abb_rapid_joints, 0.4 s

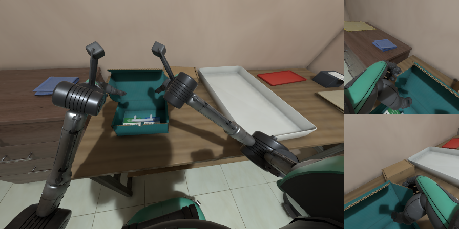R joints 44 29 -42 130 -2 -102 117, 531 -97 998, 63 41 -66, 55 -84 0, 60, tips 15 10 124, 21 84 126, 4 85 125, -13 84 121, -27 86 109. L joints 32 13 -29 129 -12 -96 96, 541 93 1001, 60 -45 -66, -60 -80 0, 61, tips 15 -10 125, 21 -86 125, 4 -86 125, -13 -84 122, -27 -86 109. Torso joints 224. Base. Head -14 40. Camera 146 -21 1272, 64 -19 -75, -24 -97 4
T_ROB_R: MoveAbsJ [44.1,29.0,-42.2,129.9,-1.7,-102.0,117.4], vmax, fine, tool0;
T_ROB_R: g_MoveTo 60.0;
T_ROB_R: Set_thumb [15.1,9.8,124.4];
T_ROB_R: Set_index [21.0,84.4,125.6];
T_ROB_R: Set_middle [4.0,85.1,125.3];
T_ROB_R: Set_ring [-12.6,84.2,121.4];
T_ROB_R: Set_little [-27.4,85.6,109.0];
T_ROB_L: MoveAbsJ [31.9,12.8,-28.6,128.8,-12.5,-96.0,96.1], vmax, fine, tool0;
T_ROB_L: g_MoveTo 60.9;
T_ROB_L: Set_thumb [15.2,-10.0,124.6];
T_ROB_L: Set_index [20.8,-86.4,124.8];
T_ROB_L: Set_middle [4.3,-85.6,125.5];
T_ROB_L: Set_ring [-12.7,-83.9,121.7];
T_ROB_L: Set_little [-27.5,-86.2,108.8];
Set_torso [223.9];
Set_base [0.0,0.0,0.0];
Set_head [-14.3,40.1];

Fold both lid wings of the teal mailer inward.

T_ROB_R: MoveAbsJ [43.8,29.4,-41.9,130.4,-1.5,-102.0,117.3], vmax, fine, tool0;
T_ROB_R: g_MoveTo 58.9;
T_ROB_R: Set_thumb [15.2,9.7,124.4];
T_ROB_R: Set_index [21.1,82.7,125.7];
T_ROB_R: Set_middle [4.0,83.9,125.3];
T_ROB_R: Set_ring [-12.6,84.1,121.4];
T_ROB_R: Set_little [-27.5,85.6,108.9];
T_ROB_L: MoveAbsJ [31.8,13.0,-28.4,129.0,-12.2,-96.1,95.9], vmax, fine, tool0;
T_ROB_L: g_MoveTo 57.3;
T_ROB_L: Set_thumb [14.7,-9.8,124.7];
T_ROB_L: Set_index [20.7,-81.8,125.8];
T_ROB_L: Set_middle [4.2,-84.2,125.5];
T_ROB_L: Set_ring [-12.9,-84.3,121.7];
T_ROB_L: Set_little [-27.5,-86.3,108.8];
Set_base [0.0,-0.1,0.0];
Set_head [-14.4,40.0];
